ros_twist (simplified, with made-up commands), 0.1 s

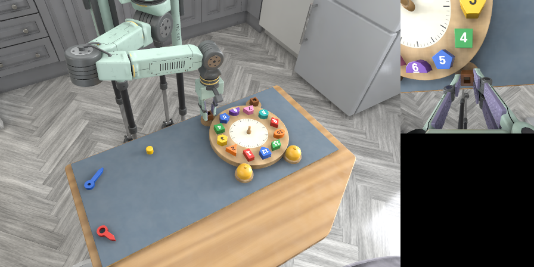R 526 69 56, 0 0 -100, -8 -100 0, 25. Base. Camera 1205 -324 838, -58 31 -75, 47 88 0

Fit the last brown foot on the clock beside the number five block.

twist: {linear: {x: 0.002, y: 0.004, z: -0.005}, angular: {x: 0.00, y: 0.00, z: 0.00}}
gripper: {position: 0.016}
cmd_vel: {linear: {x: 0.000, y: 0.000}, angular: {z: 0.00}}
